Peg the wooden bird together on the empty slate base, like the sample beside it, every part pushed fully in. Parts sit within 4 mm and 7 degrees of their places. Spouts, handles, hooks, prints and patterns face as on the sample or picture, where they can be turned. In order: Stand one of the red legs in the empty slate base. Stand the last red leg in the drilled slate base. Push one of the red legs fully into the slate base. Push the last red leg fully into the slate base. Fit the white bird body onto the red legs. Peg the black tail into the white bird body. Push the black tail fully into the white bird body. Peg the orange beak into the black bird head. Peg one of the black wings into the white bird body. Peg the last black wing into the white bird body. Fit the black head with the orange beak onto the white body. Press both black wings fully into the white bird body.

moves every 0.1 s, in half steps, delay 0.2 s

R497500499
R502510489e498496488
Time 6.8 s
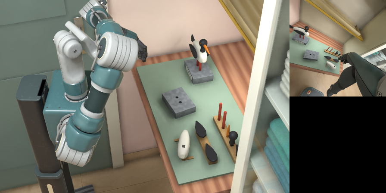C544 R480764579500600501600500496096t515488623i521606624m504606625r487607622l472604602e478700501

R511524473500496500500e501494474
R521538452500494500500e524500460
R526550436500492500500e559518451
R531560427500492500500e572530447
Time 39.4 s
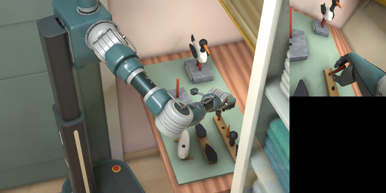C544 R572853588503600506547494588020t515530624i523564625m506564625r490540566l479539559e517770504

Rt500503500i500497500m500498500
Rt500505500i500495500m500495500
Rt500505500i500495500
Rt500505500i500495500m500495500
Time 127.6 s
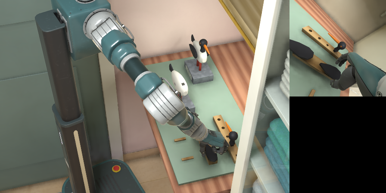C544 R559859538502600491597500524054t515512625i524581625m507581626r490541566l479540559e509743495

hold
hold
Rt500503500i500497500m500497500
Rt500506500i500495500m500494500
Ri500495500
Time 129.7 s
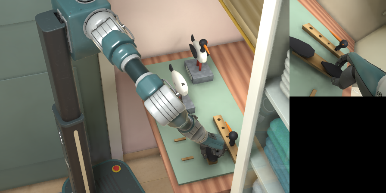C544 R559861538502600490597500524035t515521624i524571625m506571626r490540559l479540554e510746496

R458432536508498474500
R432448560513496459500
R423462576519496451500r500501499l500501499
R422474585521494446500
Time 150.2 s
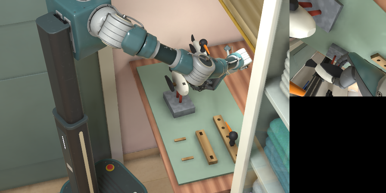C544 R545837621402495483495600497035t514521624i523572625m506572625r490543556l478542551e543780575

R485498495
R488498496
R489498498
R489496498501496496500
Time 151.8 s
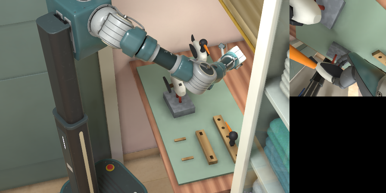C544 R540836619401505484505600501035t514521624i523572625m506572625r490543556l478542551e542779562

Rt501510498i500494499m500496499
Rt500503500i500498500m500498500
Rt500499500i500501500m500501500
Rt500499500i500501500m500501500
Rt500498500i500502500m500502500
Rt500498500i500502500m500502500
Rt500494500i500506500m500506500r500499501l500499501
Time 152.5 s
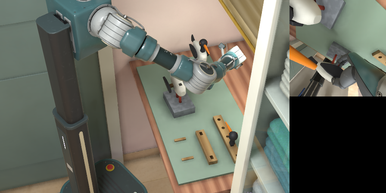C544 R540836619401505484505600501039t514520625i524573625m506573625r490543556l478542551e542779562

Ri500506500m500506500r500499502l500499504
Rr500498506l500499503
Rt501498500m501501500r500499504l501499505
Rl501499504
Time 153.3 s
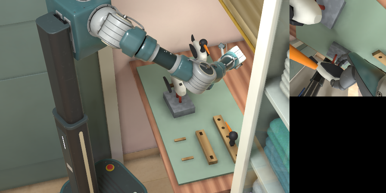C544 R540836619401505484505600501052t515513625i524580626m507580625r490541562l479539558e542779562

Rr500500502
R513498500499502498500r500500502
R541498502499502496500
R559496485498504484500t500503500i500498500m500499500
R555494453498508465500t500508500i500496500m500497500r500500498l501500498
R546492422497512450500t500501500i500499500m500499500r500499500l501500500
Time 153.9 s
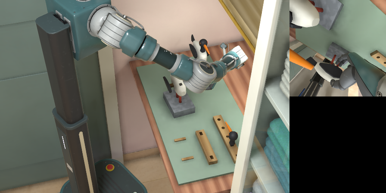C544 R543836619401506484506600501052t515513625i524580626m507580625r490541566l478539560e543778564

R537492408497514444500i500501500
R533494409497514444500m500501500l500500501e487436386
R533494414497514444500r500500501
R532496416496514446500
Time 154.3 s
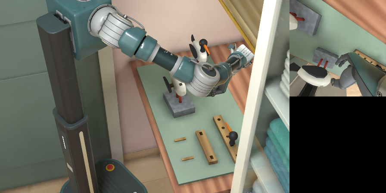C544 R554836606407534491535594497047t515516625i524578626m507579625r490540565l479539560e543770548

R532496416496514446500
R533496414495514444500
R532496412497514444500
R530498413497514444500
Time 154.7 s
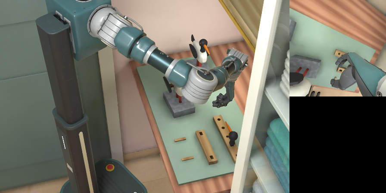C544 R562836589426567497567574490049t515515625i524579626m507579625r490540566l479539560e538756527

R530498413497514444500
R529500415495514444500
R529500415495514444500
R526500423497512450500
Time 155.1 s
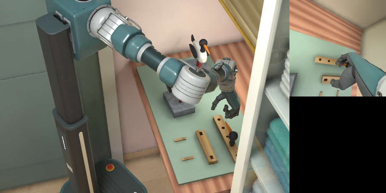C544 R571837571458591501589542481049t515515625i524579626m507579625r490540566l479539560e529742514

R522500437498510458500
R514500457498508471500
R508500476500504481500
R504500488499502490500
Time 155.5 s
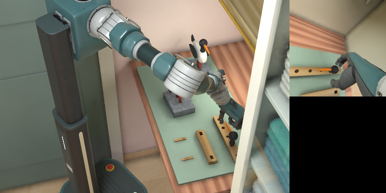C544 R578837556491600501596509473049t515515625i524579626m507579625r490540566l479539560e524732509

R502500493
R499500496499502498500
hold
hold
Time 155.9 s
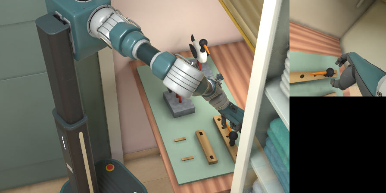C544 R580837552500600500596500471049t515515625i524579626m507579625r490540566l479539560e524731509

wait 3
R499498503
hold
hold
R498500501
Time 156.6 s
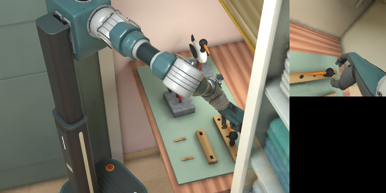C544 R580837552500600500596500471049t515515625i524579626m507579625r490540566l479539560e524731509

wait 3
Re496506495
R498498501
Re493508492
hold
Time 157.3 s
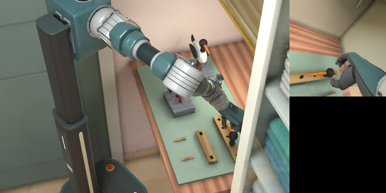C544 R580838552500600500596500471049t515515625i524579626m507579625r490540566l479539560e524732509

hold
hold
R498498501
hold
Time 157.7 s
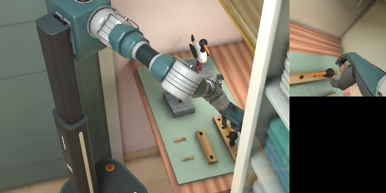C544 R580837552500600500596500471049t515515625i524579626m507579625r490540566l479539560e523733508

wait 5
R499508504499498498500
R502520506
R501540504500498500500
R501556502500498500500
R498566501
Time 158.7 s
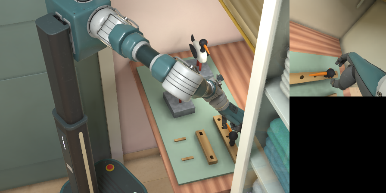C544 R581839552501600500596499471049t515515625i524579626m507579625r490540566l479539560e524734509

R496562501
R496548501
R496532501
R498516501
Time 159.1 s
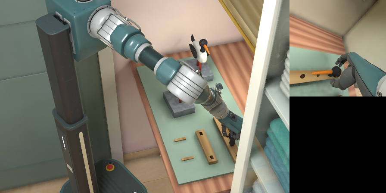C544 R581851552500600500596500472049t515515625i524579626m507579625r490540566l479539560e528742512

hold
hold
R496498501t500503500i500497500m500498500
Rt500505500i500495500m500495500
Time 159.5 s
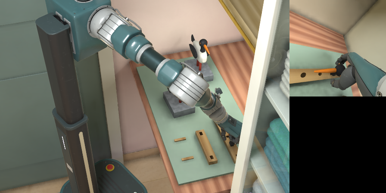C544 R581856552501600500596499472049t515515625i524579626m507579625r490540566l479539560e529745514

Rt500505500i500495500
R498500501t500505500i500494500m500495500
Rt500504500i500494500m500496500
Rt500504500i500494500m500496500
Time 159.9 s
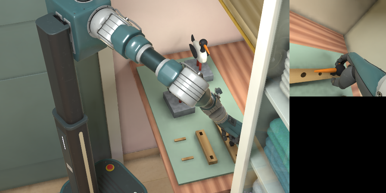C544 R581856553501600500596499472040t515519625i524574626m507574625r490540566l479539560e529745514

Rt500504500i500494500m500496500
Rt500505500i500494500m500496500
Rt500505500i500494500m500496500
Rt500505500i500494500m500496501
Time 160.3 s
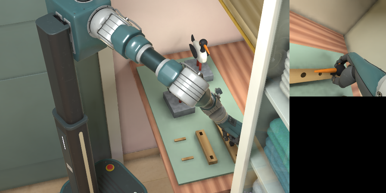C544 R581856553501600500596499472028t515524625i524566626m506569625r490540566l479539560e529745514

Rt500505500i500494500m500496501
Rt500505500i500494500m500495500
Rt500501500i500497500m500494500
Ri500499499m500494499
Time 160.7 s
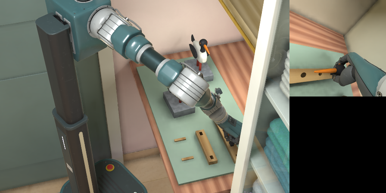C544 R581856553501600500596499472017t515530625i524560626m506564626r490540566l479539560e529745514

Rm500494500
Rt500503499i499496499m500499499
Rt500510497i499493498m500497498r500500499l500500499
Rt501515496i498491498m499495497r500500497l500500497
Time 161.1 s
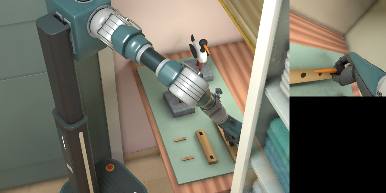C544 R581856552501600500596499472014t515529625i524559626m507558626r490540566l479539560e529745514

Rl501500497
Ri498492497m499494497r500500497
Rr500500497l501501497
R496500499r500500497
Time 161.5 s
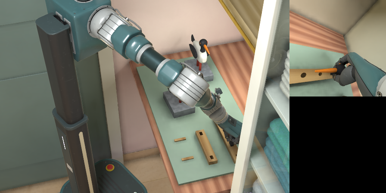C544 R581856553501600500596499472011t515532624i524558626m506559625r490540563l479539557e529745514

hold
R496502501i498491497r500500497l500500498
hold
Rt501514496m500494498r500501497l500500498
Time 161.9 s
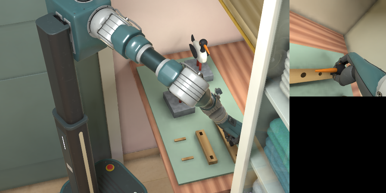C544 R581856553501600500596499472011t515532624i524558626m506558625r490540560l479540554e529745514

R497504499t502516495i498490496m500493497l500501498
Rt502517494i498489496m500492496
Rr499501499l500501499
R496504501m500492497
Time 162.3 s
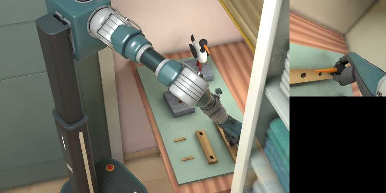C544 R581857552501600500596499472011t515532624i524558626m506558625r490541557l479541552e529745514

R496504501t502517495r500502499
hold
hold
R496472501
R493440505501494502500
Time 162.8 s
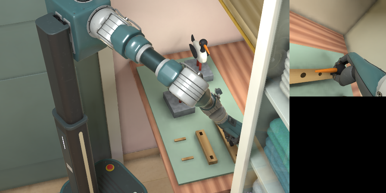C544 R581857552501600500596499472011t515532624i525558626m506558625r490543556l478541551e529745514

R484422514500476500500
R470430528499456498500
R463448534499444498500
R462464537499440498500
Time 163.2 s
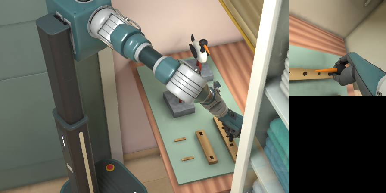C544 R579846554501600500598499482011t515532624i525558626m506558625r490543556l478541551e526739511

R464474536500438500500
R462474537500438500500
R462474537500438500500
R460474538499438498500
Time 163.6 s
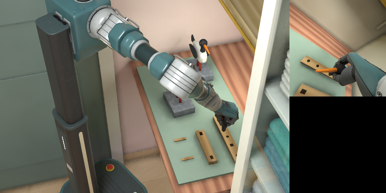C544 R572839562501600499597499524011t515532624i525558626m506558625r490543556l478541551e522730507

R462474537499438498500
R462474537499438498500
R462474537502438499500
R462474537500438500500
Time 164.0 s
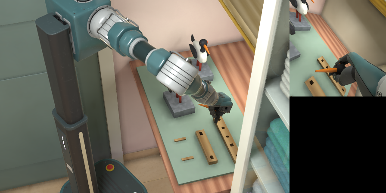C544 R565834569503600499577499563011t515532624i525558626m506558625r490543556l478541551e519725506

R464474536500440500500
R463474539499440498500
R464474536499440498500
R462474537497438499500
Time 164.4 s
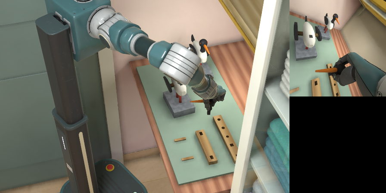C544 R558829576503600500544499590011t515532624i525558626m506558625r490543556l478541551e521718509

R462476537497438499500
R462474537497438499500
R462474537497440499500
R462474535497440499500
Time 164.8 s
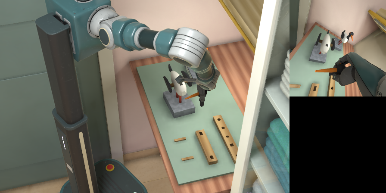C544 R550824584505600499501501600011t515532624i525558626m506558625r490543556l478541551e528709518

R462474535499438498500
R462474535499438498500
R462474537497438499500
R462474537497440499500
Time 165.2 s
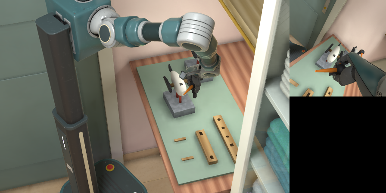C544 R543819591506600500459503591011t515532624i525558626m506558625r490543556l478541551e533703528

R462474537497440497500
R462476535497438497500
R462478535497438499500
R463480534497440499500
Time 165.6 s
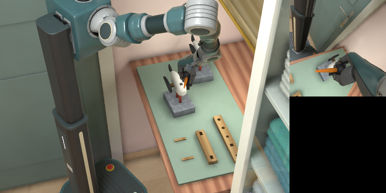C544 R536814599508600500425506566011t515532624i525558626m506558625r490543556l478541551e538698540

R468486530497450499500
R475496524499462498500
R484504514500476500500i497488496m500492496r499501500
R492508507500488500500e511516507
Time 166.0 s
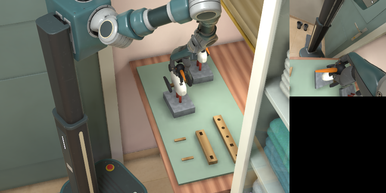C544 R530811606508600501405508532011t515532624i525558626m506558625r490543556l478541551e541694554

R497508503e508518493
Re506516487
R496502499
hold
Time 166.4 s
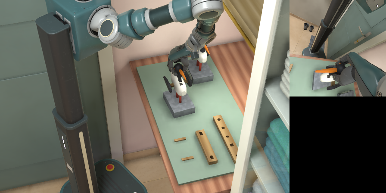C544 R529812607508600502403508524011t515532624i524558626m506558625r490543556l478541551e543696558

hold
R498498501
hold
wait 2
R501504502503498501500
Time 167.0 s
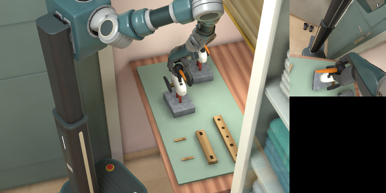C544 R529812607508600502403508524011t515532624i524558626m506558625r490543556l478541551e543697557

R503510503503498503500
R506516504504500505500
R506516504506500506500
R504512505506500506500
R503510503504500505500
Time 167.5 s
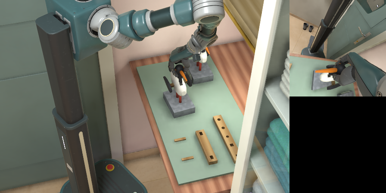C544 R530814608506600504403505523011t515532624i524558626m506558625r490543556l478541551e545700556

R501510504
R499510503
R498510501
R497512499
